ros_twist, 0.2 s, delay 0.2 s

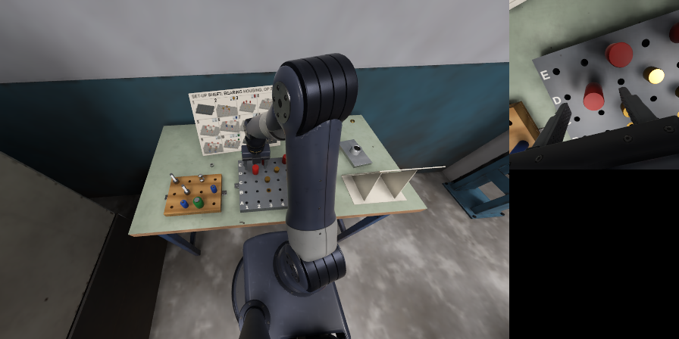R 457 105 82, 0 0 -100, -1 -100 0, 74. Base. Head -5 55. Camera 13 148 695, 57 -5 -82, -8 -100 0

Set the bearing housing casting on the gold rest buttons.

twist: {linear: {x: 0.036, y: -0.203, z: 0.021}, angular: {x: 0.00, y: 0.00, z: -0.57}}
gripper: {position: 0.074}
cmd_vel: {linear: {x: 0.000, y: 0.000}, angular: {z: 0.00}}
head: {pan: 0.00, tilt: 0.00}
